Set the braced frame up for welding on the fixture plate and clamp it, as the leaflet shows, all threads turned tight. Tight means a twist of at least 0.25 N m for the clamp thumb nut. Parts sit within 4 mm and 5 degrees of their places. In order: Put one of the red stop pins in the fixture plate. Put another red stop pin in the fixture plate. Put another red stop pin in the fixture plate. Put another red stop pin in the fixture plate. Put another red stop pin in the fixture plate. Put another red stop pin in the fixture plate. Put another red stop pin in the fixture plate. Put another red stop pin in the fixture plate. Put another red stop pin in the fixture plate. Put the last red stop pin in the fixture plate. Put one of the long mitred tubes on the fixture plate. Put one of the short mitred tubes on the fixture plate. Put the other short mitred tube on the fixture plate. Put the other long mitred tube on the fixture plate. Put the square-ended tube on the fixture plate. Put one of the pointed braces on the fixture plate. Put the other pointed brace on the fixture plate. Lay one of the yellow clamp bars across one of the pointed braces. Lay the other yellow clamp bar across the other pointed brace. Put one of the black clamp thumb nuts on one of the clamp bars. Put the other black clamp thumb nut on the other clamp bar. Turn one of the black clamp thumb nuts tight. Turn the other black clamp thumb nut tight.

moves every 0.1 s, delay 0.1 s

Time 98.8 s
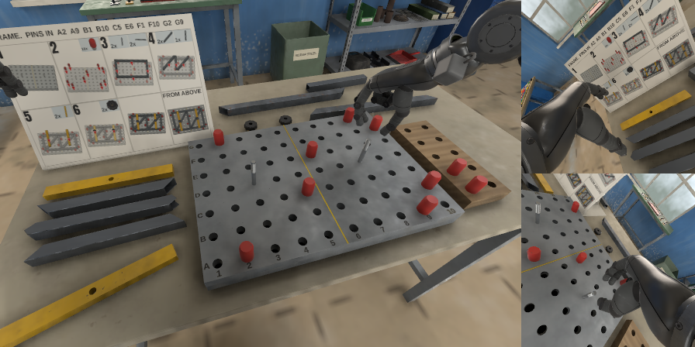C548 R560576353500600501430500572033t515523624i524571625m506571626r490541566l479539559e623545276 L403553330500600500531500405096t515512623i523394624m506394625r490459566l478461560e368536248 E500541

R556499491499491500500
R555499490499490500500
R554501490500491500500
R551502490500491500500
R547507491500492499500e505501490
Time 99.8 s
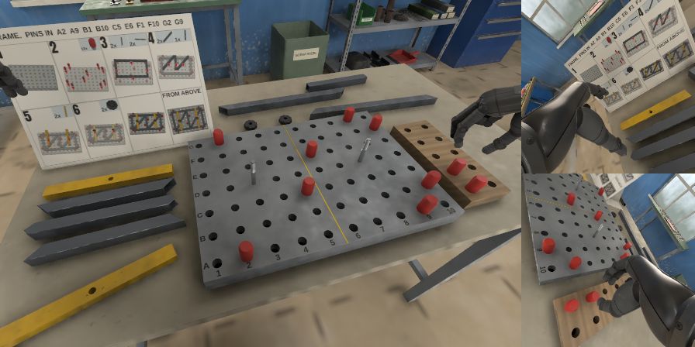C548 R608584346499600500413500550033t515523624i524571625m506571626r490541566l479539559e632551262 L403553330500600500531500405096t515512623i523394624m506394625r490459566l478461560e368536248 E500541

hold
hold
hold
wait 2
R498499500
hold
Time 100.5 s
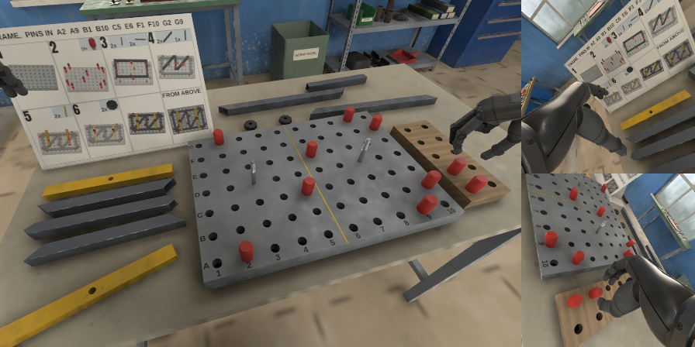C548 R609586346500600499413500549033t515523624i524571625m506571626r490541566l479539559e632551262 L403553330500600500531500405096t515512623i523394624m506394625r490459566l478461560e368536248 E500541

hold
hold
R500506499
R501513500501499500500t500503500i500497500m500497500
R501517500t500508500i500491500m500494500
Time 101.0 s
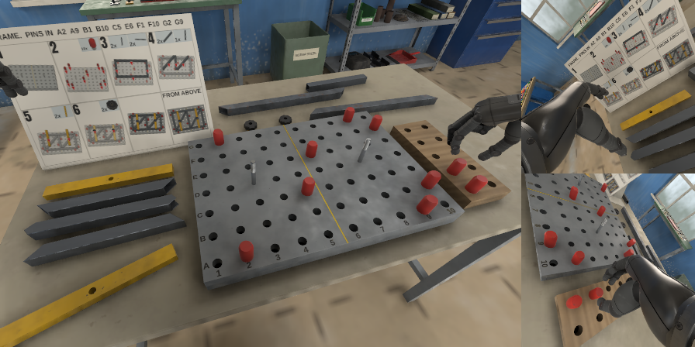C548 R608588346500600499413500549033t515523624i524571625m506571626r490541566l479539559e632552262 L403553330500600500531500405096t515512623i523394624m506394625r490459566l478461560e368536248 E500541

R500518500t500507500i500495500
R499517499t500504500i500494500m500494500
R500515499t500504500i500496500m500495500
R500508499t501503499i500498499m500498499
Rt501511497i499495498m500496498r500500498l500500498
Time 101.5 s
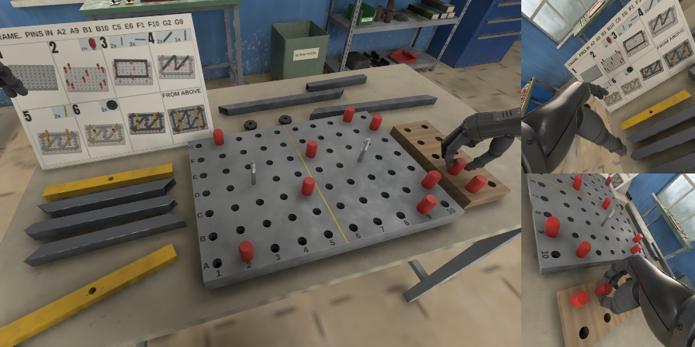C548 R608597346500600500412500548019t515529625i524563626m506563626r490541566l479539559e632554261 L403553330500600500531500405096t515512623i523394624m506394625r490459566l478461560e368536248 E500541

Rt502518494i498491497m500493496r500500497
Rt502519493i498490497m500492496l501500497
Rt502519494i498489497m500491497r500500497
Rr500500497l501501498
Rl500500498
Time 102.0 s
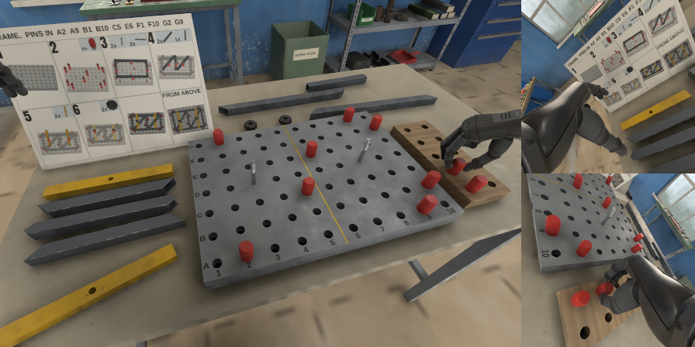C548 R608597346500600500412500548016t515532624i524563625m506562625r490541562l479539556e632555261 L403553330500600500531500405096t515512623i523394624m506394625r490459566l478461560e368536248 E500541

Rr500500497l500500498
hold
Rr499501497l500501498
hold
R500494499
R500486499r500501498l500501498
R499477499
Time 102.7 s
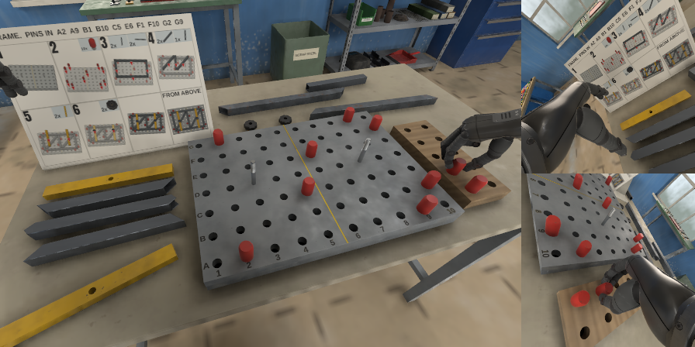C548 R608597346500600500412500548016t515532624i524563625m506562625r490541557l479541553e632554261 L403553330500600500531500405096t515512623i523394624m506394625r490459566l478461560e368536248 E500541

R498473499
R492469497e499489502
R480464493
R466465488
R454475484
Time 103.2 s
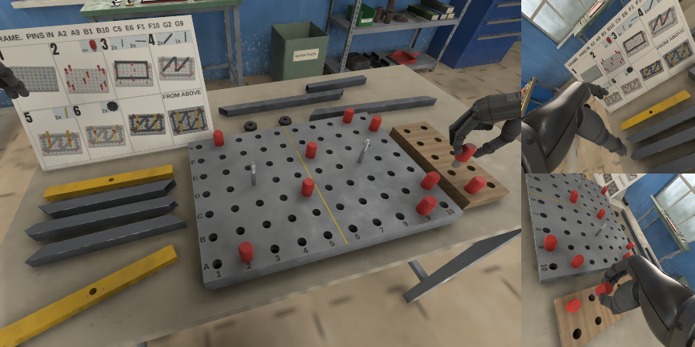C548 R605584345500600500412500548016t515532624i524563625m506562625r490542556l478541551e632551261 L403553330500600500531500405096t515512623i523394624m506394625r490459566l478461560e368536248 E500541

R447485482
R445491481
R445495481e500495500
R445498482
R444499482
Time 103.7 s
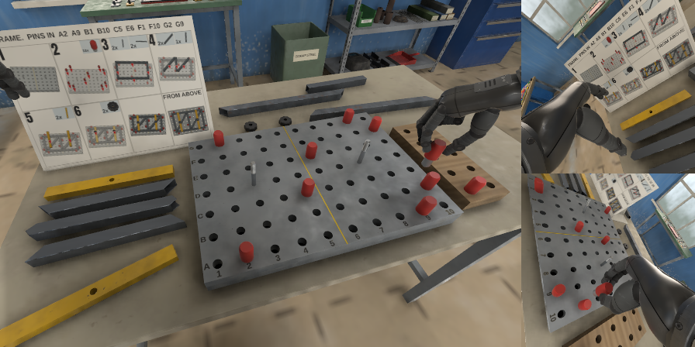C548 R579576337501600500412500548016t515532624i524563625m506562625r490542556l478541551e633549260 L403553330500600500531500405096t515512623i523394624m506394625r490459566l478461560e368536248 E500541

R444499481
R445499481
R446499481
R444498481e486489524
R444498482
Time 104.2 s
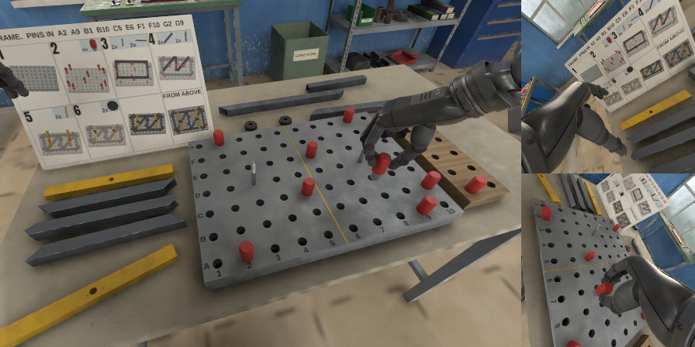C548 R551576327500600500412500548016t515532624i524563625m506562625r490542556l478541551e629547268 L403553330500600500531500405096t515512623i523394624m506394625r490459566l478461560e368536248 E500541

R445498482
R445499482
R445499481
R445499481e466486534
R445498481e462483533
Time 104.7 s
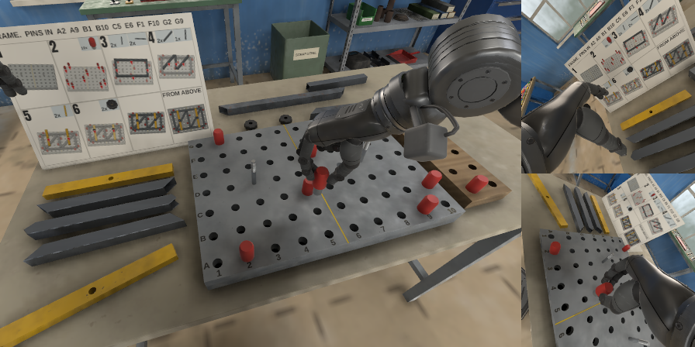C548 R523576318500600500412500548016t515532624i524563625m506562625r490542556l478541551e618541283 L403553330500600500531500405096t515512623i523394624m506394625r490459566l478461560e368536248 E500541

R445498481e456482532
R446500481
R450502482
R454507483
R457511484
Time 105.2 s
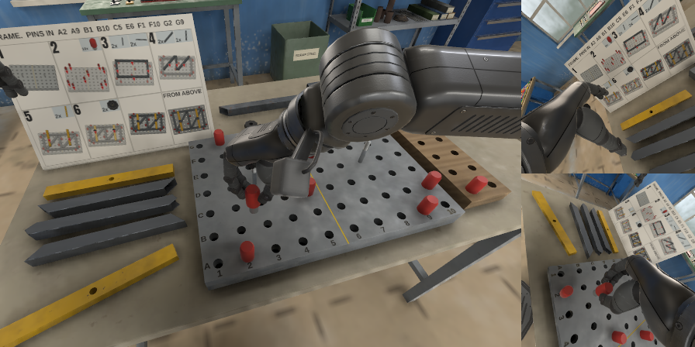C548 R495577309501600500412501548016t515532624i524563625m506562625r490542556l478541551e596534299 L403553330500600500531500405096t515512623i523394624m506394625r490459566l478461560e368536248 E500541

R466516488
R478521492e475505510
R490518495
R498509498
hold
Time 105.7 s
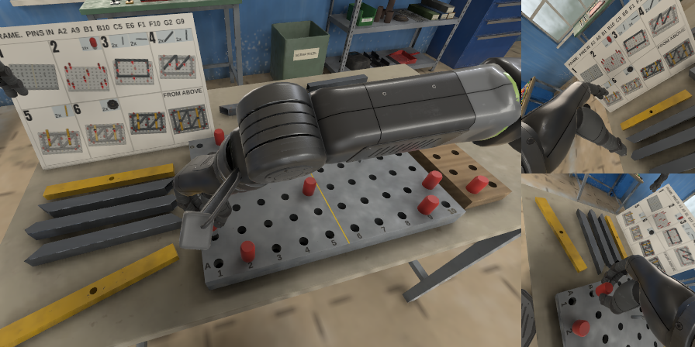C548 R480585303501600500413501548016t515532624i524563625m506562625r490542556l478541551e580535305 L404553330500600500531500405096t515512623i523394624m506394625r490459566l478461560e369536248 E500541

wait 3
R501498499
hold
R502498499
hold
hold
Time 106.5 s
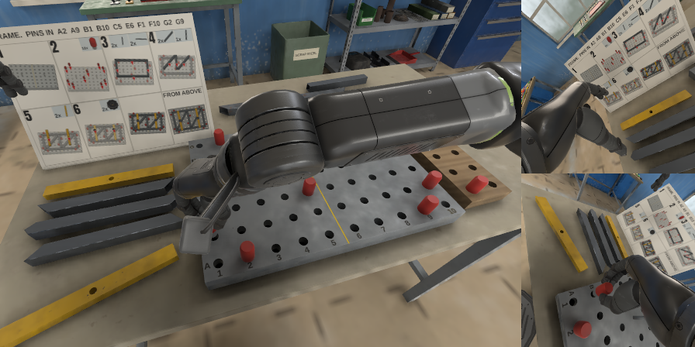C548 R480586303500600500412500548016t515532624i524563625m506562625r490542556l478541551e580535305 L403553330500600500531500405096t515512623i523394624m506394625r490459566l478461559e368536248 E500541

hold
R502502499500500501500
R502505499501501502500
R502506499
R502506499
R501507499500500500500
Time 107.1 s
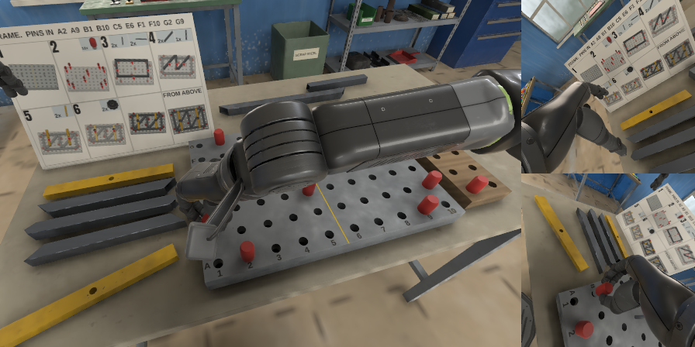C548 R480588303498600501413498549016t515532624i524563625m506562625r490542556l478541551e581537306 L403553330500600500531500405096t515512623i523394624m506394625r490459566l478461560e368536248 E500541

R501509499
R501512499
R501513499
R501508499
R501502499
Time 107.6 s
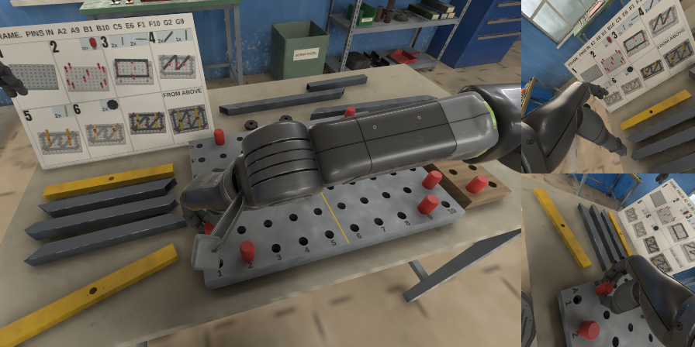C548 R480594303499600501413498549016t515532624i524563625m506562625r490542556l478541551e581541306 L403553330500600500531500405096t515512623i523394624m506394625r490459566l478461560e368536248 E500541

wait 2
R501500499t501510497i499494498m500496498
Rt501500500i500500501m500499500
Rt500499500i500501500m500501500
Rt500499500i500502500m500502500
Rt500498500i500502499m500502500
Rt500498500i500503500m500503500
Rt500494500i500505500m500506500r500500503l500500502
Rt500496500i500504500r500499504l500499503
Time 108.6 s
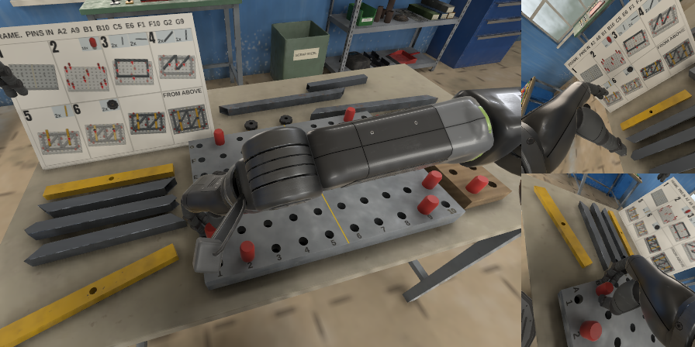C548 R480595303499600501413498549022t515528624i524566625m506565625r490542556l478541551e581541306 L403553330500600500531500405096t515512623i523394624m506394625r490459566l478461560e368536248 E500541

Rt500497500i500502500m500503500r500498507l501498506
Rr500499505
R501494499l500500503
R501485499r500500502l500500502
R504475500r500500502l500500502
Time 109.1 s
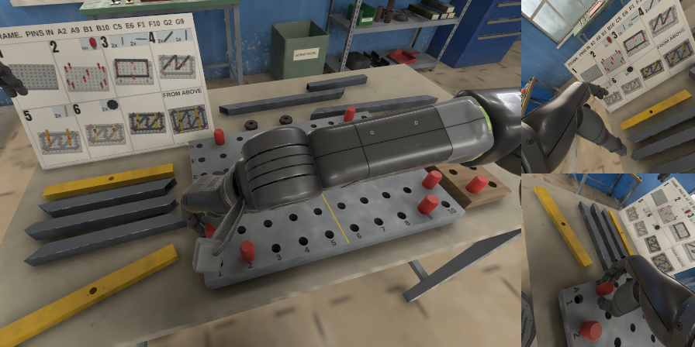C548 R480594303499600501413498549030t515524624i524570626m507570625r490540563l479540557e581541306 L403553330500600500531500405096t515512623i523394624m506394625r490459566l478461560e368536248 E500541

R510469501500501500500r500500502
R524472504500503500500t500498500i500501500m500502500r500500502e523483488
R541481508500504500500l500500501e540490481
R553490510500506500500m500501500
R557496511500506500500
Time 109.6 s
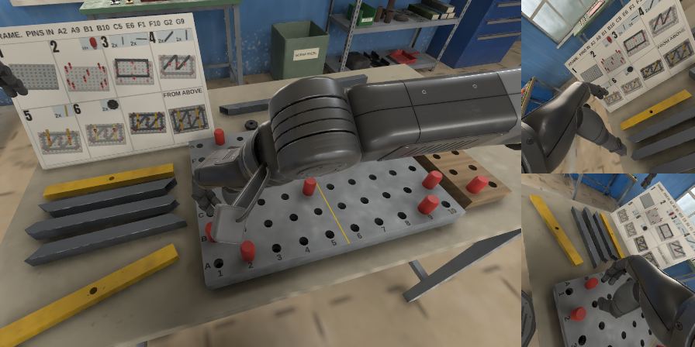C548 R489582305499600501414498552033t515523624i524571626m507571625r490540566l478540559e591534301 L404553330500600500531500405096t515512623i523394624m506394625r490459566l478461560e369536248 E500541

R557499511499506499500
R557499512499506499500
R557499511500507499500
R557499511500507500500e540510458
R557499511500506500500e537508455
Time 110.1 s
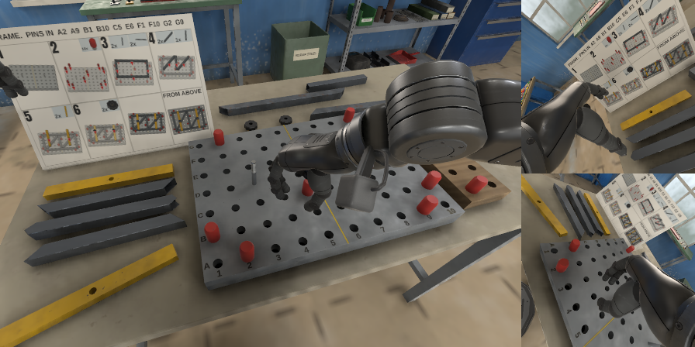C548 R518581312499600501421499561034t515522624i524571626m507571625r490540566l478540560e616540285 L403553330500600500531500405096t515512623i523394624m506394625r490459566l478461559e368536248 E500541

R558499512500506499500
R557499511500506499500
R557500511500507499500
R556499512500507500500
R557499512500507500500
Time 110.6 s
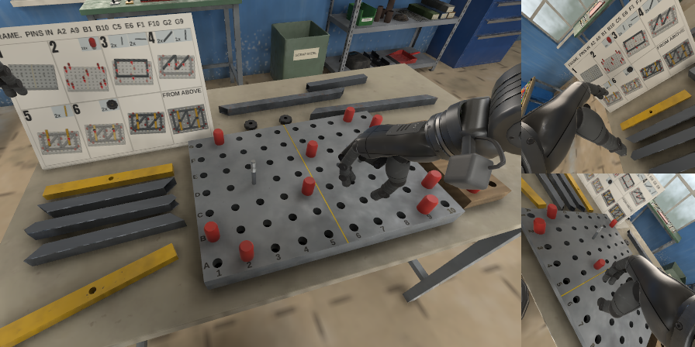C548 R546581318499600501428499570034t515522624i524571626m507571625r490540566l478540560e631545262 L403553330500600500531500405096t515512623i523394624m506394625r490459566l478461560e368536248 E500541

R556499511499506499500
R557499512500506499500
R557499512500506499500
R557500512500507499500
R557499512500507500500
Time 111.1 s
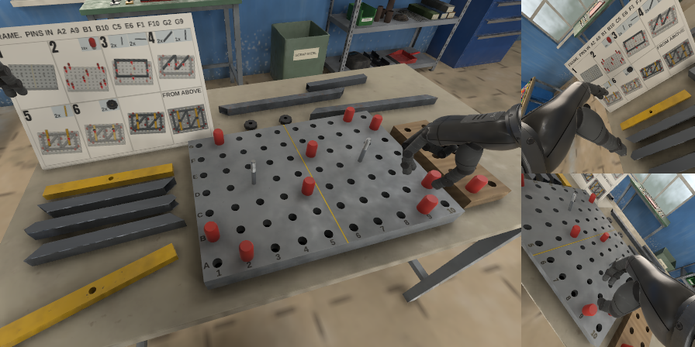C548 R575581325499600500437499577034t515522624i524571626m507571625r490540566l478540560e637550246 L403553330500600500531500405096t515512623i523394624m506394625r490459566l478461560e368536248 E500541

R556499512500506500500
R555500511500506499500
R553502511500506499500
R545507509500505499500
R532513507500504499500
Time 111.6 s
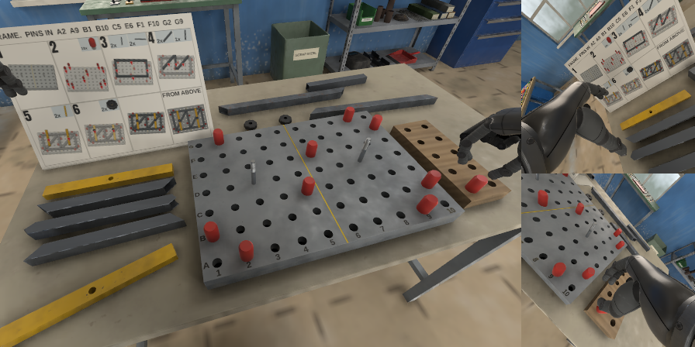C548 R603582331500600500446500584034t515522624i524571626m507571625r490540566l478540560e638551240 L403552330500600500531500405096t515512623i523394624m506394625r490459566l478461560e368536248 E500541

R517513504
R506507501500501500500
hold
hold
hold
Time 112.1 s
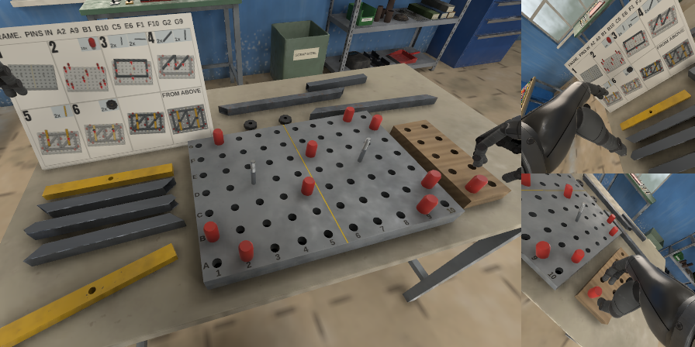C548 R612586333500600500449500586034t515522624i524571626m507571625r490540566l478540560e638552239 L403552330500600500531500405096t515512623i523394624m506394625r490459566l478461560e368536248 E500541

hold
R499499500
R498499500
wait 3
R500506500
R499513501t500502500i500496500m500497500
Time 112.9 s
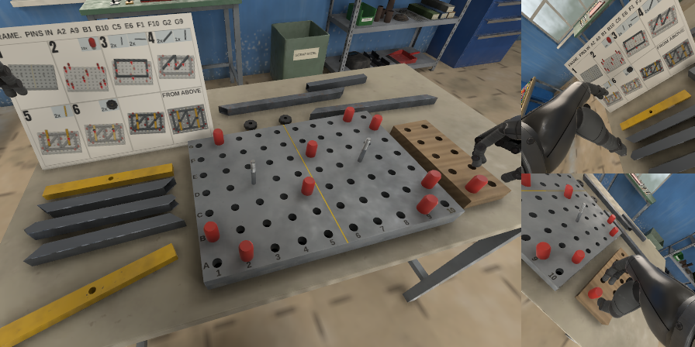C548 R612586333500600500449500586034t515522624i524571626m507571625r490540566l478540560e638552239 L403552330500600500531500405096t515512623i523394624m506394625r490459566l478461559e368536248 E500541

R500518501t500508500i500494500m500492500
R500518501t500510500i500494500m500495500
R500517500t500504501i500494500m500495500
R499514499t500503500i500495500m500496500
R500509499t501504499i499497499m500497499
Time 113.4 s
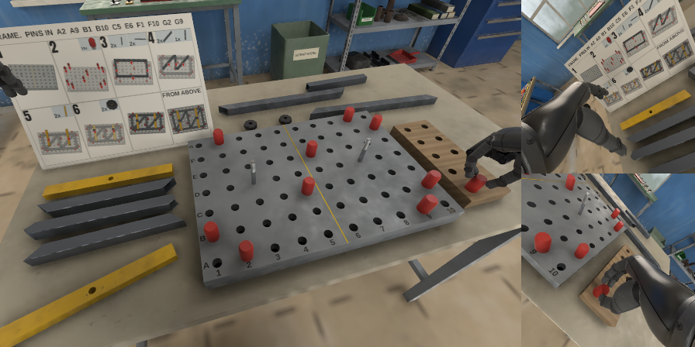C548 R612594334500600500449500586020t515529625i524564626m507565625r490540566l478540560e638553238 L403552330500600500531500405096t515512623i523394624m506394625r490459566l478461560e368536248 E500541

Rt502512496i499494498m499495498r500500497l501500498
Rt502516495i499493497m499493497
Rt502517494i499491497m499493497r500500497l501500497
Rm500493497r500500497
Rt501519494i498489497m500491497r500500497l501500498
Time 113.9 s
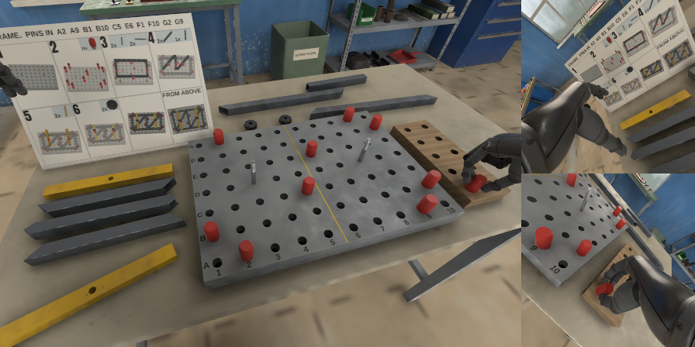C548 R612597334500600500449500586016t515531624i524563625m506562625r490540563l479540557e638553238 L403552330500600500531500405096t515512623i523394624m506394625r490459566l478461560e368536248 E500541

Rr500500497l500500498
Rr500500497l500500498
hold
Ri498489496m500491496r500501497l500501498
hold
R499495500
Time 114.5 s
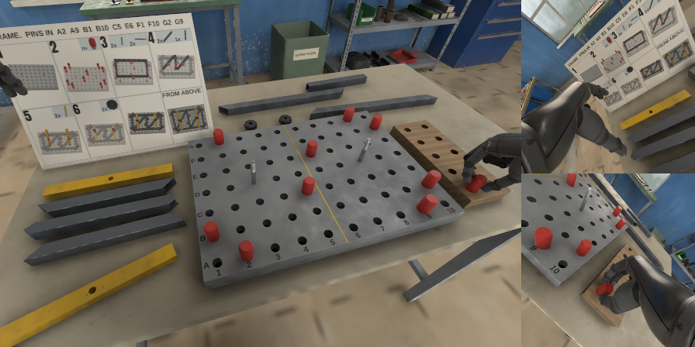C548 R612597334500600500449500586016t515531624i524562625m506562625r490541558l479540553e638553238 L403552330500600500531500405096t515512623i523394624m506394625r490459566l478461560e368536248 E500541

R499487500t502520493r499501499l500501498
R499479500
R499475500
R494470500r500502499
R485463501
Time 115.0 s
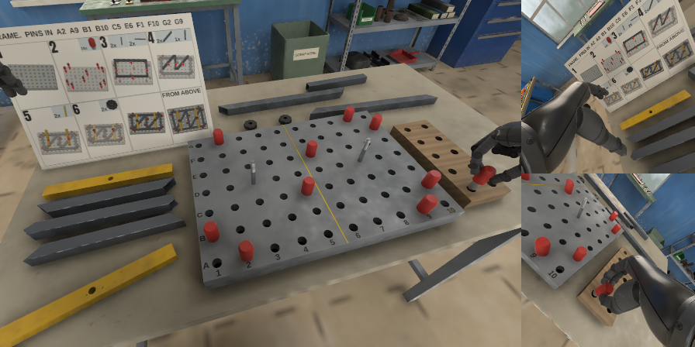C548 R612589334500600500449500586016t515531624i524562625m506562625r490542557l478541551e638552239 L403552330500600500531500405096t515512623i523394624m506394625r490459566l478461560e368536248 E500541

R472462503
R459469506
R450479507
R446486507
R445492507e492493529
